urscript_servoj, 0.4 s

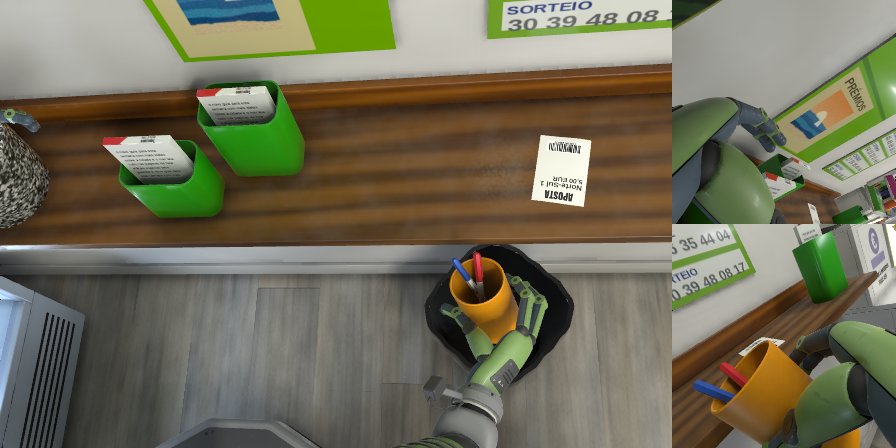R joints 28 8 -39 142 -48 -60 71, 427 -574 970, 83 24 -51, 37 -91 17, 81, tips 16 -10 145, 23 86 144, 5 87 144. L joints -7 5 -1 125 -84 -45 134, 527 22 1235, -11 -99 -10, -99 11 5, 118, tips 15 27 141, 23 -110 144, 6 -110 144. Torso joints 428. Camera 166 -557 1954, 35 18 -92, 5 -98 -18
servoj([0.4846, 0.1388, -0.6779, 2.4697, -0.8397, -1.0559, 1.2374]) # right
rq_move(80) # right
set_thumb([0.016, -0.010, 0.145]) # right
set_index([0.023, 0.086, 0.144]) # right
set_middle([0.005, 0.087, 0.144]) # right
servoj([-0.1211, 0.0914, -0.0100, 2.1741, -1.4644, -0.7878, 2.3411]) # left
rq_move(0) # left
set_thumb([0.015, 0.027, 0.141]) # left
set_index([0.023, -0.110, 0.144]) # left
set_middle([0.006, -0.110, 0.144]) # left
set_torso([0.428])

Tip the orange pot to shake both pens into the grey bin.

servoj([0.5602, 0.5278, -0.6498, 2.4198, -0.5583, -1.3571, 0.9629]) # right
rq_move(113) # right
set_thumb([0.016, 0.000, 0.147]) # right
set_index([0.022, 0.077, 0.143]) # right
set_middle([0.005, 0.080, 0.143]) # right
servoj([-0.1209, 0.0917, -0.0101, 2.1738, -1.4652, -0.7885, 2.3415]) # left
